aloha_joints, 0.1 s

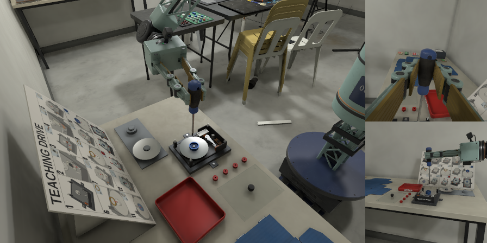R joints 32 67 69 69 101 40, 906 -189 1024, 16 98 -10, 99 -16 1, 32. Torso joints 130. Base. Camera 1180 197 1360, -39 -62 -68, -84 55 -3
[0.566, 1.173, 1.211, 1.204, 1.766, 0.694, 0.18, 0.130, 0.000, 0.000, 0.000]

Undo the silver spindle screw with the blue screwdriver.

[0.571, 1.193, 1.236, 1.240, 1.771, 0.666, 0.00, 0.130, 0.000, 0.000, 0.000]
